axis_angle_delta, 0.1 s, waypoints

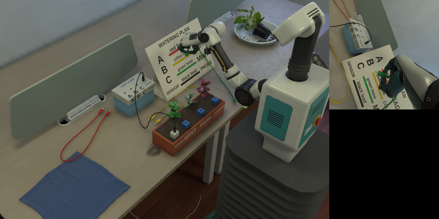R 636 -233 261, 32 -23 -92, 82 55 15, 2, tips 18 33 106, 18 56 109, 7 45 62, -10 43 56, -22 42 51. Base. Camera -338 966 1296, 50 -54 -68, -73 -68 0

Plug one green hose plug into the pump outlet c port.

position: 0.0 0.5 0.1; rotation: 0.04 0.99 0.15 0.3; gripper: 0.0; thumb: 0.1 1.2 -0.7; index: 0.3 -1.7 -1.0; middle: 0.0 -0.1 0.1; ring: 0.0 0.0 0.0; little: 0.1 -0.1 0.1
base: 1.0 8.4 -3.5
